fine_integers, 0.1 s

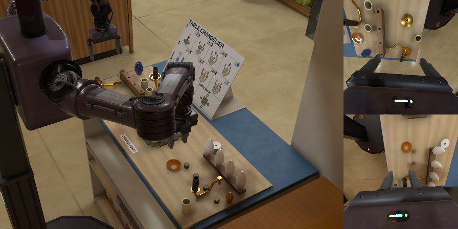R 391 -276 1011, -1 8 -100, 100 4 0, 43. L 410 364 1009, 0 0 -100, -100 0 0, 110. Base. Camera -199 -1228 2022, 40 67 -62, 86 -50 1
39074,-27635,101089,-21363,-22150,-851,4338,40958,36416,100875,22214,-22193,67,11000,0,0,0

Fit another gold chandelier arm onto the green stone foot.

39941,-33307,99225,-21186,-22157,-934,4338,40970,36426,100866,22216,-22194,66,11000,0,6,-4
